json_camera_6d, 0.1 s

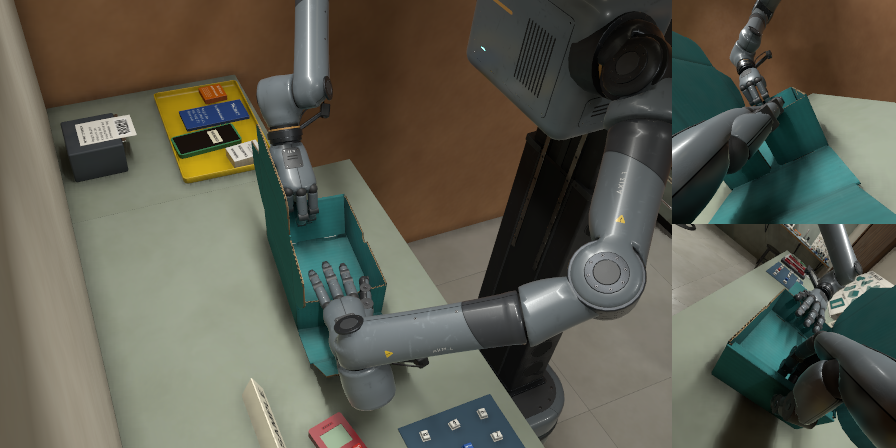R -65 -26 1328, -4 73 68, 29 66 -69, 19, tips 17 33 122, 25 68 124, 6 68 124, -13 41 63. L 26 172 1205, -1 26 97, 32 92 -25, 27, tips 57 -103 74, 33 -140 100, 6 -153 101, -22 -145 94. Base. Camera 979, 5 -71 -70
{"right": {"position": [-0.065, -0.026, 1.328], "rotation": [0.956, -0.170, 0.240, 0.291, 0.662, -0.691], "gripper": 0.019, "thumb": [0.017, 0.033, 0.122], "index": [0.025, 0.068, 0.124], "middle": [0.006, 0.068, 0.124], "ring": [-0.013, 0.041, 0.063]}, "left": {"position": [0.026, 0.172, 1.205], "rotation": [0.949, -0.303, 0.090, 0.316, 0.916, -0.245], "gripper": 0.027, "thumb": [0.057, -0.103, 0.074], "index": [0.033, -0.140, 0.100], "middle": [0.006, -0.153, 0.101], "ring": [-0.022, -0.145, 0.094]}, "base": [0.000, 0.000, 0.000]}

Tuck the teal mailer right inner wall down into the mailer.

{"right": {"position": [-0.066, -0.027, 1.329], "rotation": [0.956, -0.167, 0.243, 0.295, 0.568, -0.769], "gripper": 0.002, "thumb": [0.018, 0.039, 0.121], "index": [0.025, 0.063, 0.123], "middle": [0.006, 0.063, 0.123], "ring": [-0.013, 0.041, 0.063]}, "left": {"position": [0.027, 0.174, 1.206], "rotation": [0.948, -0.305, 0.090, 0.318, 0.915, -0.248], "gripper": 0.027, "thumb": [0.060, -0.103, 0.074], "index": [0.034, -0.143, 0.097], "middle": [0.006, -0.153, 0.102], "ring": [-0.022, -0.144, 0.096]}, "base": [0.000, 0.000, 0.000]}
